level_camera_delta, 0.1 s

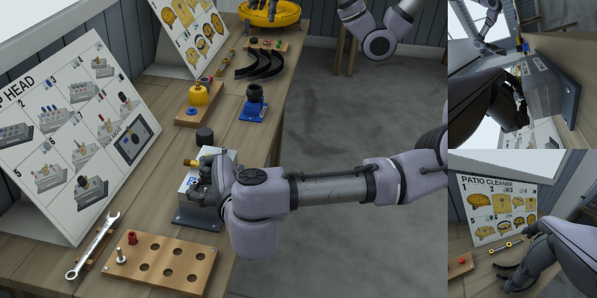R 112 398 1242, -31 94 -10, -40 -3 92, 96, tips 15 -12 123, 26 105 124, 5 106 125, -16 106 122, -40 102 103. L -61 537 630, -81 34 48, -44 18 -88, 2, tips 15 -33 108, 22 -56 110, 5 -44 67, -12 -42 59, -27 -39 54. Base. Camera 1474, 0 59 81, 100 0 0

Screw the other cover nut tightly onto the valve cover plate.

Rt500500500 L500501500500500500501t500500500i500499500m500500499r500500500l500500500 B500500500
